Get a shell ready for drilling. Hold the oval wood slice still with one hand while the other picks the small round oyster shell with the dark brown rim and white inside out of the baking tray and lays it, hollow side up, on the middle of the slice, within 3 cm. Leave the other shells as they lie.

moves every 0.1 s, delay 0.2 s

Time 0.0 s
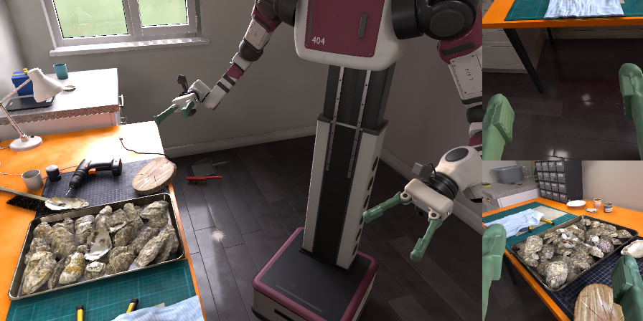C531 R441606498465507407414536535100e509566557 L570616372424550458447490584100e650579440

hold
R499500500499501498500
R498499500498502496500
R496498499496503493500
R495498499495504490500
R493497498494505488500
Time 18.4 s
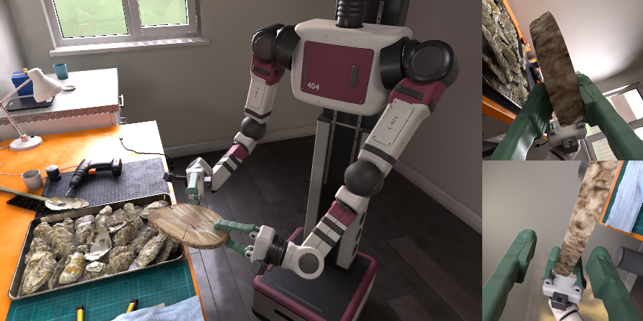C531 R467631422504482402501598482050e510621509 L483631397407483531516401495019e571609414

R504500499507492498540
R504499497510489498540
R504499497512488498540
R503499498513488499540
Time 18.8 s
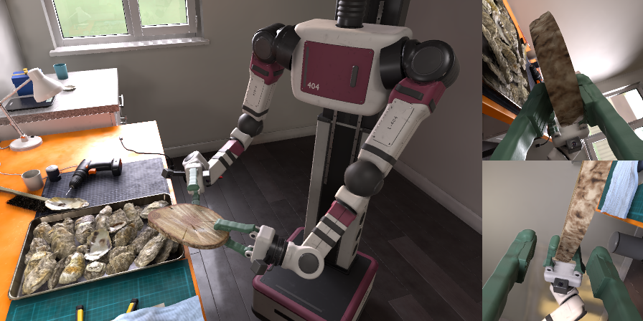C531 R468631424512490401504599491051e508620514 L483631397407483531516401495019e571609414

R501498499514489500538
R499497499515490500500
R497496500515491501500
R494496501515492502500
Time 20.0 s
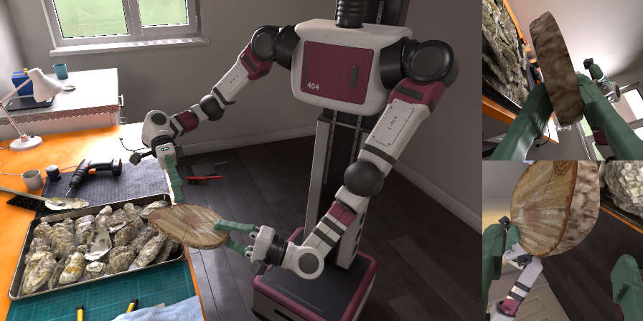C531 R457627424534557425487581557100e475604513 L483632397407483531516401495019e571609414

R478496496511503514500
R478497496511503514500 L501498501
R477497496510502514500
R477498495510502514500
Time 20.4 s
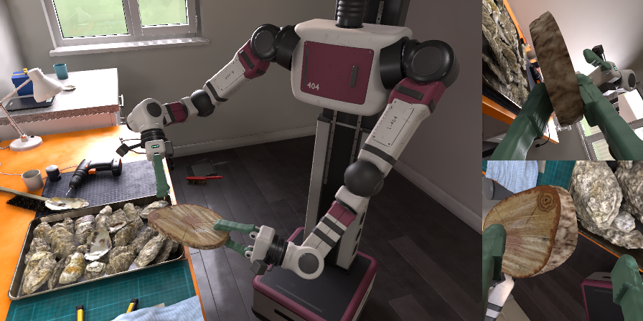C531 R447625423518575437474566571100e468598508 L483632397407483531516401495019e571609414

R478499495510503514500
R479500494510503514500
R480500494510503515500
R481501495510503515500
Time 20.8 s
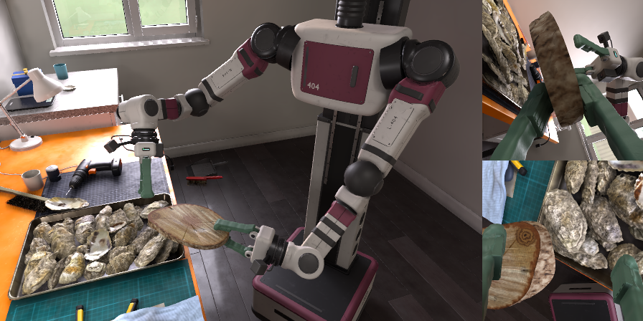C531 R437625421499586450465547581100e464594501 L483632397407483531516401495019e571609414

R482502495510502514500
R483503495510502514500
R485503496510503513500
R488503497509502512500
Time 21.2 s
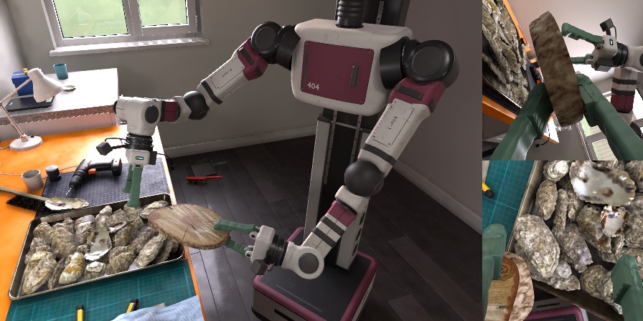C531 R428626418478591464460525588100e464593492 L483632397407483531516401495019e571609414

R491503498507501509500
R494502499505501507500
R496501499503501505500
hold
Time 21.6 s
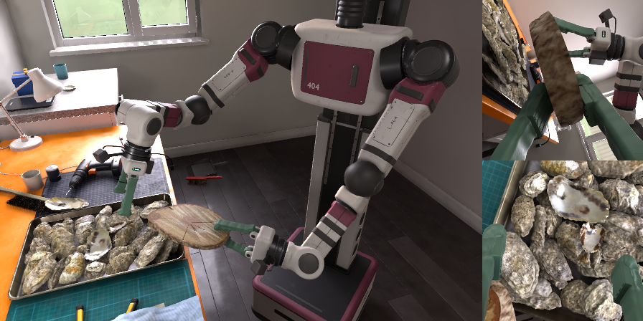C531 R423628417463590476460508591100e466594484 L483632397407483531516401495019e571609414

hold
R501499501500500500500
hold
R497502502
R491507503
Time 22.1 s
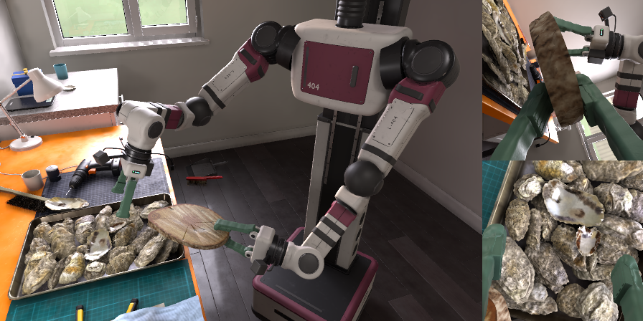C531 R422628417460589478461505592100e467594483 L483632397407483531516401495019e571609414

R483513505
R476518507
R475519507
R480515506
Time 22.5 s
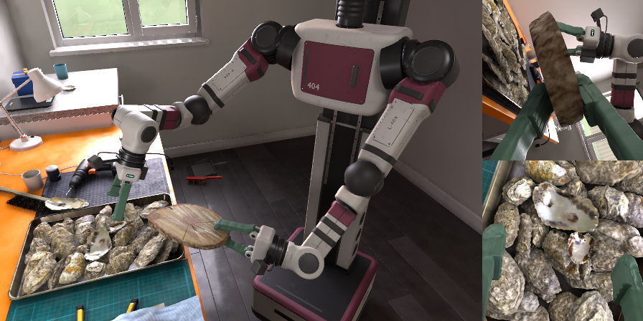C531 R416633418461589478461505592100e466593483 L483632397407483531516401495019e571609414

R488509504
hold
hold
hold
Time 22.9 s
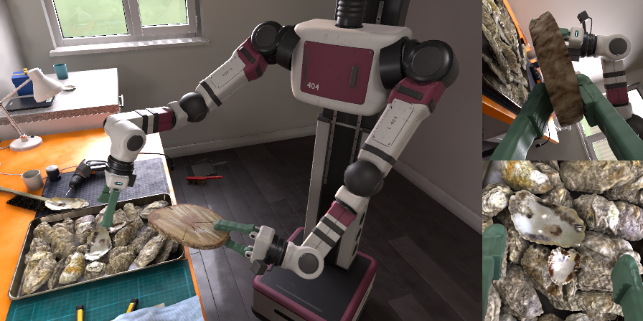C531 R409639420461589478461505592100e464591482 L483632397407483531516401495019e571609414

hold
R501501502500503499460
R501504504499507497460
R501506506498510496460
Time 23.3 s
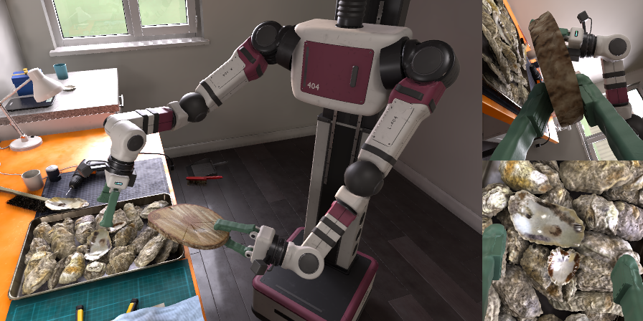C531 R409639421460589479461505592100e464591483 L483632397407483531516401495019e571609414

R502508507498513495500
R502510507498514495460
R502510506497514495466
R503511504497513495500
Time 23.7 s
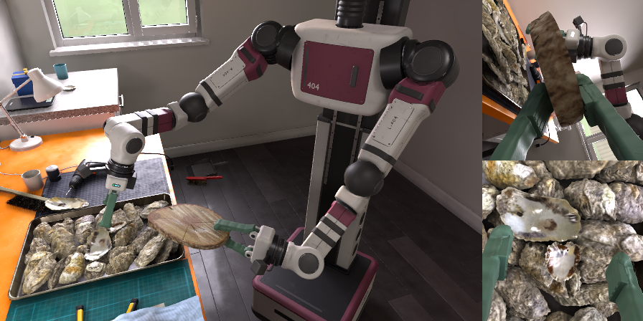C531 R409642423463591483478510597085e464591482 L483632397407483531516401495019e571609414

R502511503498513495500
R501512502498512496500
R502513500498509497500
R502513500499505498500
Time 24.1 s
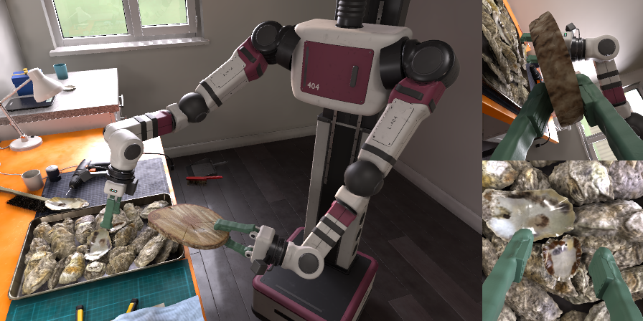C531 R410648425467593486499514599056e464590480 L483632397407483531516401495019e571609414

R501511499
R501508499
R501505500
R500502500
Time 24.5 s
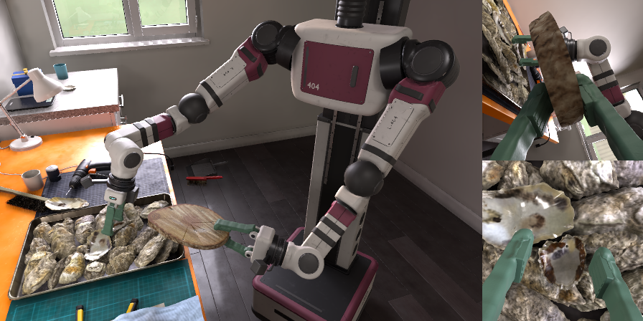C531 R410654424469594487506515599056e465589477 L483632397407483531516401495019e571609414

R500501500
hold
hold
R501499500500500500483
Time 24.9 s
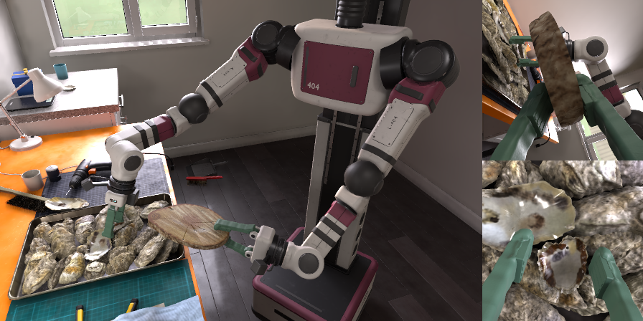C531 R410655424469594487506516599056e465589477 L483632397407483531516401495019e571609414

hold
hold
hold
hold
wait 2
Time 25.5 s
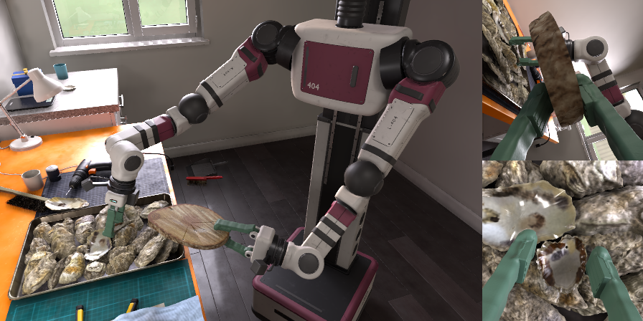C531 R410655424469594487506515599047e465589476 L483632397407483531516401495019e571609414

R500499501500500500492
hold
hold
hold
R501499500
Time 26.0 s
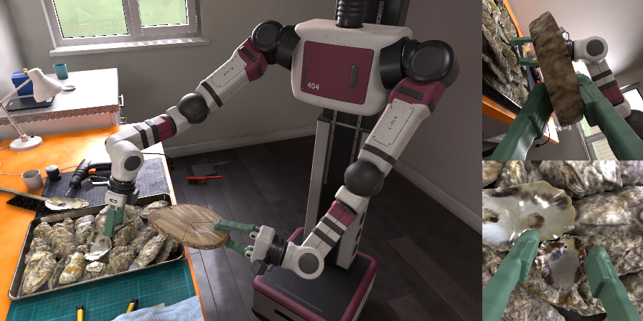C531 R410655424469594487506515599046e465589476 L483632397407483531516401495019e571609414

hold
R501498501
R500495501
R500490502
R500486502
R500480502
R499476501
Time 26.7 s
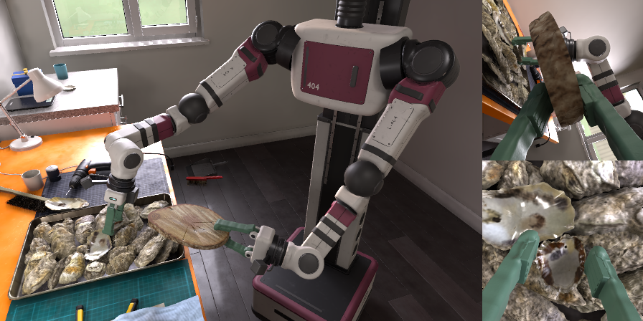C531 R410653424469594487506515599046e465589478 L483632397407483531516401495019e571609414

R499479500
R499484499
R500491499
hold
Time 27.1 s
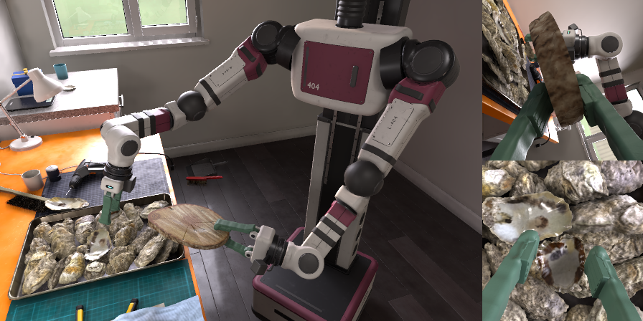C531 R410644425469594487506515599046e463588480 L483632397407483531516401495019e571609414

hold
R502496500500497501500
R503493499500493502500
R505489498499489502500
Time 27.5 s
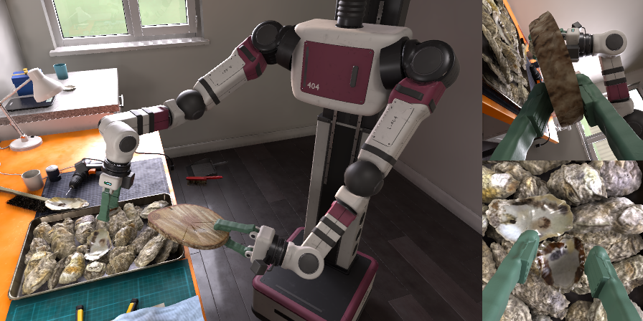C531 R409642425469594487506515599046e463588480 L483632397407483531516401495019e571609414

R507486497498486502500
R508484497499484502500
R509483496499483503500
R510483495498482503500
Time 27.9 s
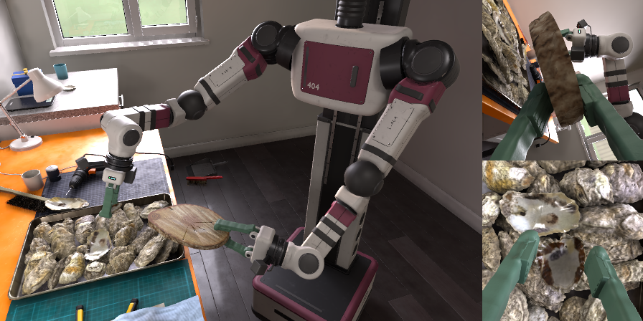C531 R411637423468593481490517598046e463589484 L483632397407483531516401495019e571609414

R512483495499482503500
R513484495499482503500
R513484494498482503500
R513485494498482502500
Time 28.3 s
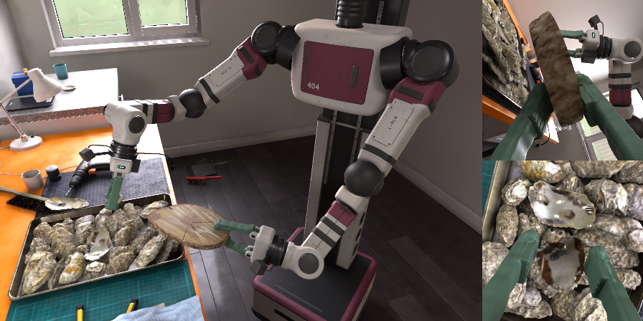C531 R416630421471591471463517591046e462590488 L483632397407483531516401495019e571609414

R514486494499481502500
R515487493499481503500
R516488493499482503500
R516488493498482503500
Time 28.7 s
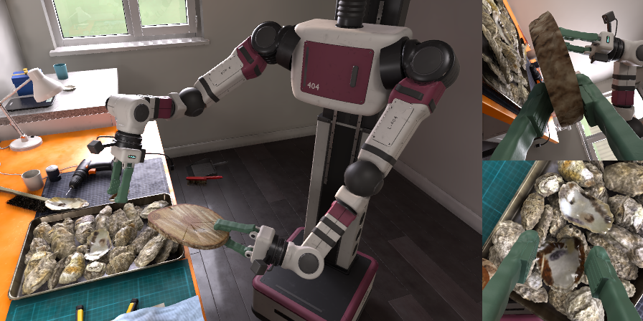C531 R422624418477589462438517577046e462590491 L483632397407483531516401495019e571609414

R517489493498482503500
R518491493499482503500
R518491492499482503500
R518491492498482503500
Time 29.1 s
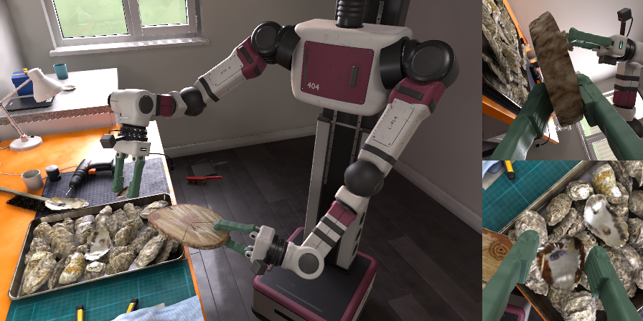C531 R428619415484587454418514556046e462590492 L483632397407483531516401495019e571609414

R519493493498482502500
R519494493499482502500
R519495492499482503500
R520496492498481503500
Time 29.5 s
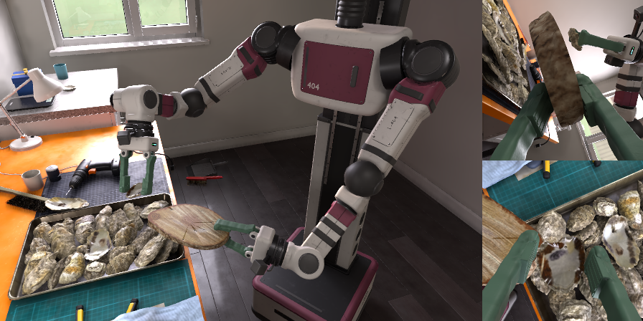C531 R436615411494586449405511530046e462590490 L483632397407483531516401495019e571609414

R520497493498481503500
R519498493499482503500
R519498493499482503500
R520499492499482503500
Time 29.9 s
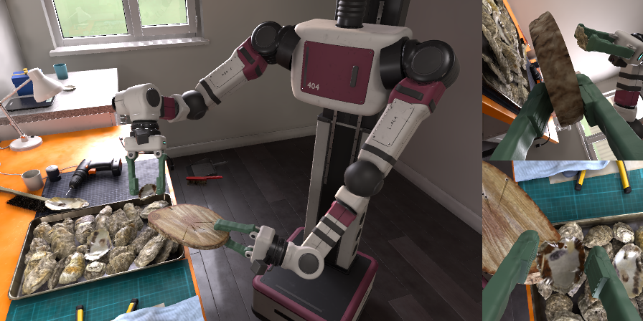C531 R445614408505585447400507502046e463591487 L483632397407483531516401495019e571609414

R520501492499482503500
R520502493499482502500
R520503493498483502500
R524507491499488502500
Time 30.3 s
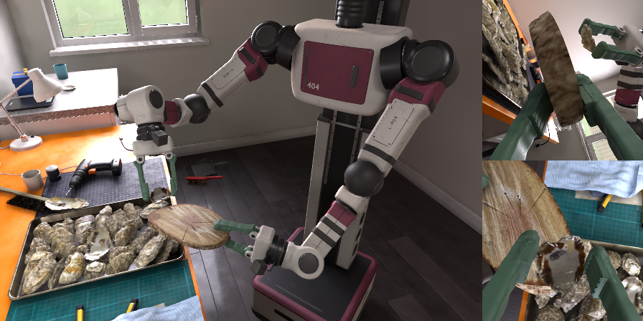C531 R453614404516584449404502474046e466592482 L483632397407483531516401495019e571609414

R527511490500494501500
R524515491
R517518493
R510517497
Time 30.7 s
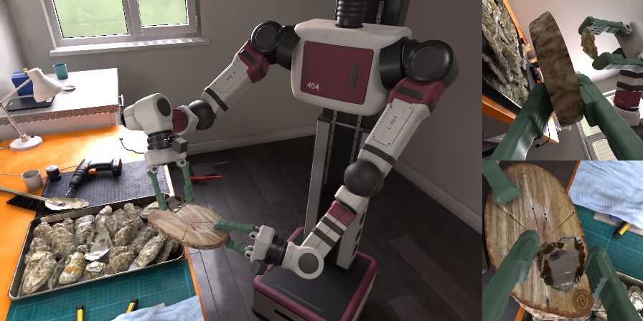C531 R464617400523584451410499456046e470596478 L483632397407483531516401495019e571609414

R504513499
R501509500
R500506501
R501504501
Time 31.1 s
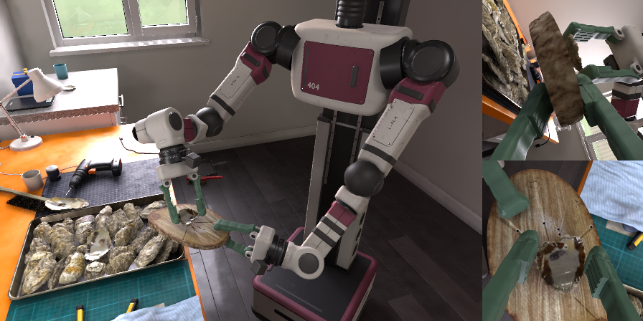C531 R469625398523584451410499456046e475600477 L483632397407483531516401495019e571609414

R501502500499500501517
hold
R500500501500500500500
hold
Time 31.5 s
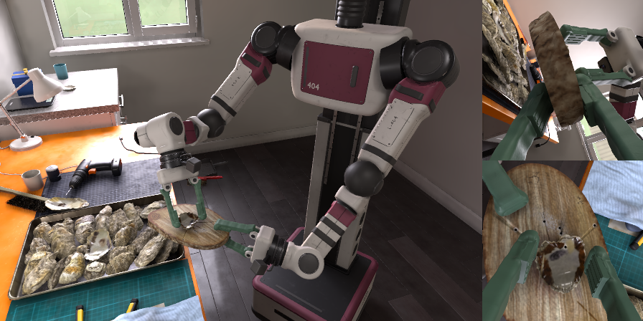C531 R469627398523584451410499456046e476601477 L483632397407483531516401495019e571609414

hold
R501499500
hold
hold
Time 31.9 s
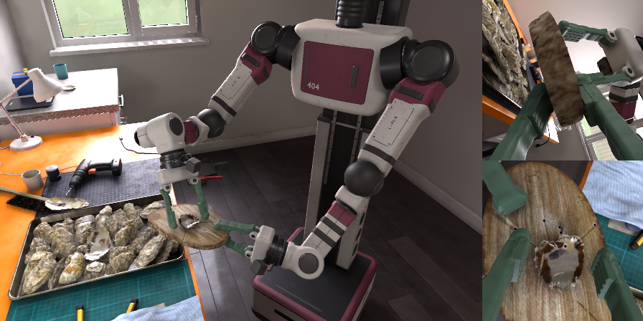C531 R468627398523584451410499456063e476601477 L483632397407483531516401495019e571609414

hold
hold
R501498501
R501495501
R500493501
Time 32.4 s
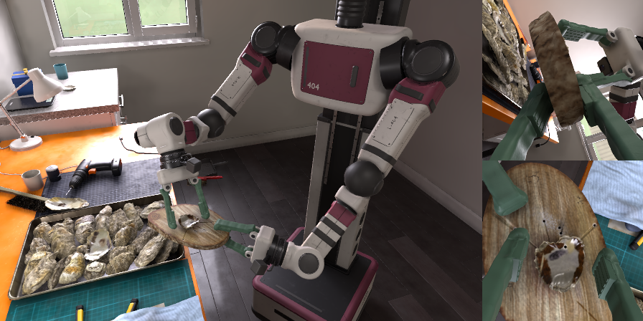C531 R469627398523584451410499456063e476601477 L483632397407483531516401495019e571609414

R500490501
R500487502
R500484503
R501483505
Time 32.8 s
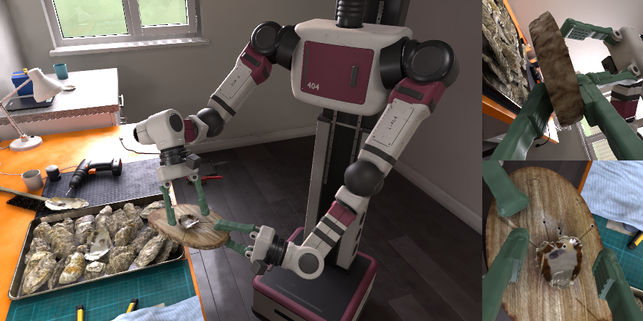C531 R469624398523584451410499456063e475600477 L483632397407483531516401495019e571609414

R501485506
R501489507
hold
hold
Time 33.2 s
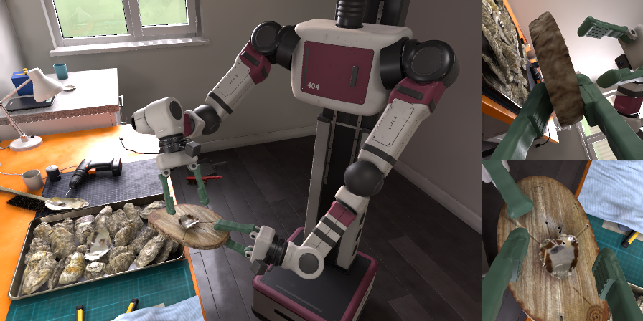C531 R469617400523584451410498456063e473598477 L483632397407483531516401495019e571609414

hold
hold
R502496504499501496487
R503494508497502491500
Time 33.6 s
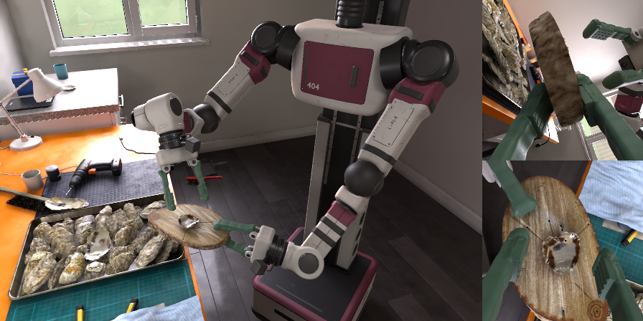C531 R469616401523584451410499456063e472598478 L483632397407483531516401495019e571609414

R504494511496503486500
R506494513495503483500
R506494514495503483500
R507495514496504483500
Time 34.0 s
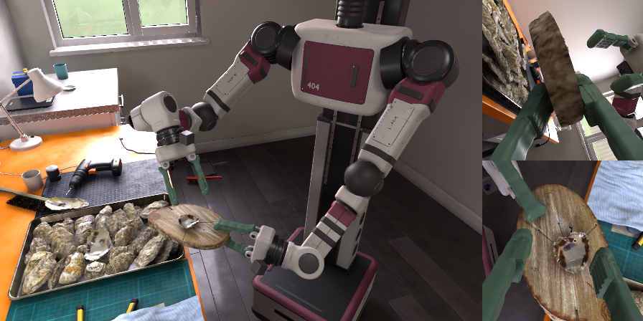C531 R470614404534577446409511459053e471598482 L483632397407483531516401495019e571609414

R508495515496504482500
R507496515496504483500
R507498515497504483500
R507498515497504482500
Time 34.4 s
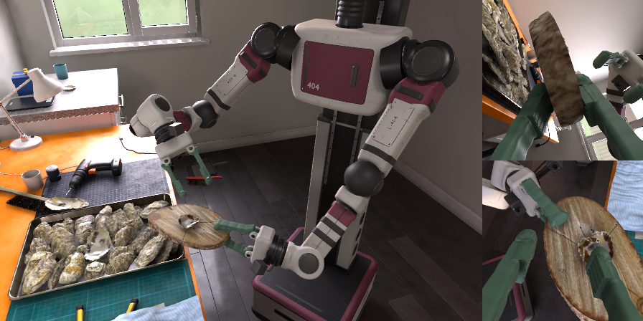C531 R473612411549562439413533463050e471600492 L483632397407483531516401495019e571609414

R507499515497504482500
R507500515497504483500
R507500516497505483500
R506501515498505483500
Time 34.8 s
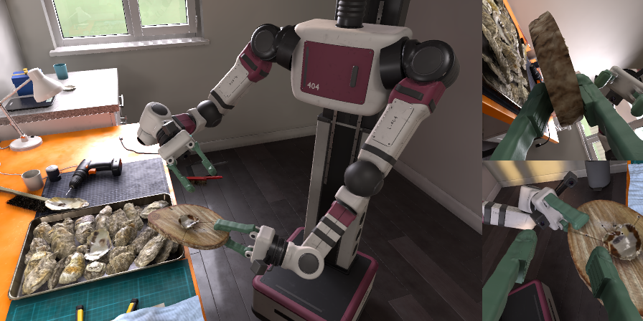C531 R476611417559544433423554466050e474604501 L483632397407483531516401495019e571609414

R505502515498505483500
R504503514498507483500
R503505514498508484500
R502506513498508484500
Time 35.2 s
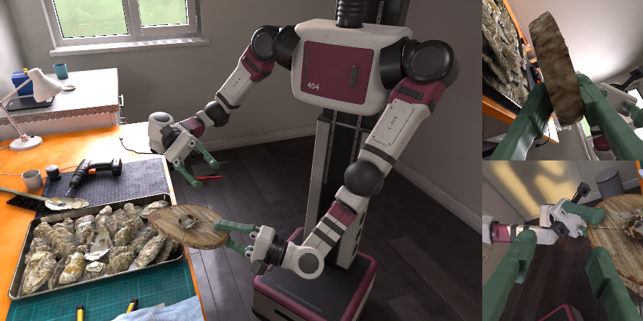C531 R478612424563525426436571470050e479608509 L483632397407483531516401495019e571609414

R500507511498508484500
R499509509499509485500
R497510507499510485500
R496511506499510485500
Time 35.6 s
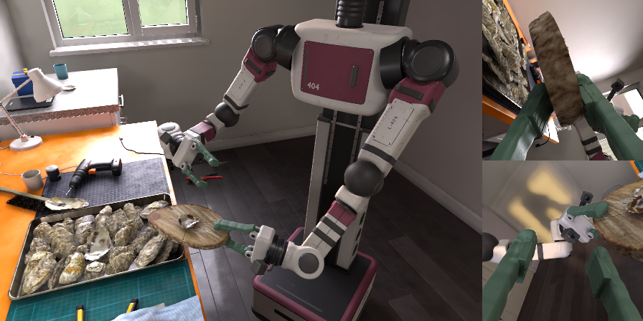C531 R478615429556508418452584475050e487611517 L483632397407483531516401495019e571609414

R495512504499511486500
R494513502499511486500
R494513500499511486500
R492513498499512487500
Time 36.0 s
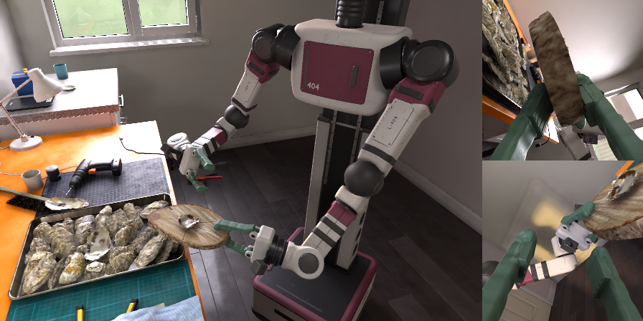C531 R475621431542495410469593480050e496615520 L483632397407483531516401495019e571609414

R491513496499513487500
R491513494499512487500
R491512492499512488500
R491511491499511488500
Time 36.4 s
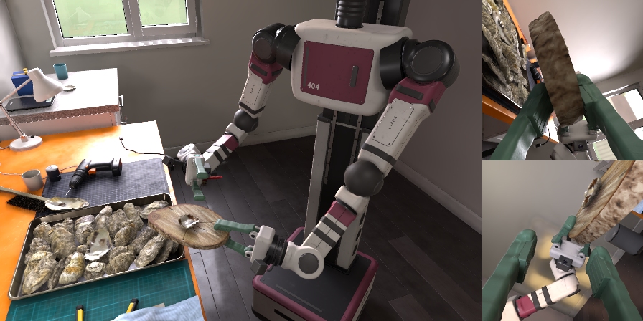C531 R472627430523486404486597483050e504618519 L483632397407483531516401495019e571609414

R492508493499509490500
R495505494500506494500
R498502492500503497500
R500500489
